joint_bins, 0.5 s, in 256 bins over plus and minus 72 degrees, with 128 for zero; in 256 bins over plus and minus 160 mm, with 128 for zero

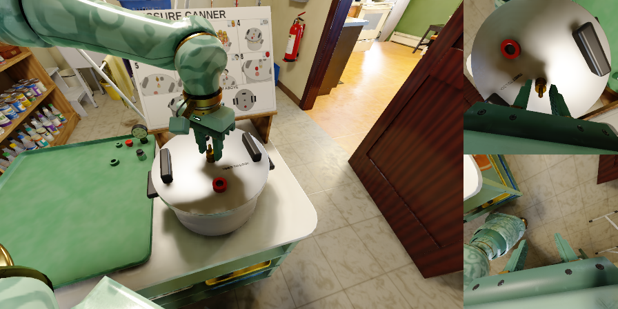R joints 124 84 -95 129 -123 127 -26, 369 -369 196, 0 0 -100, 43 -90 0, 54. L joints 139 41 -119 118 -94 89 -151, 441 179 185, 0 0 -100, 21 98 0, 35. Torso joints 240. Base. Head 21 46. Camera 184 28 475, 65 24 -72, 35 -94 0

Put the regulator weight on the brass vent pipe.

128 128 128 128 128 128 128 125 132 128 130 126 131 133 125 89 128 128 128 128 128 128
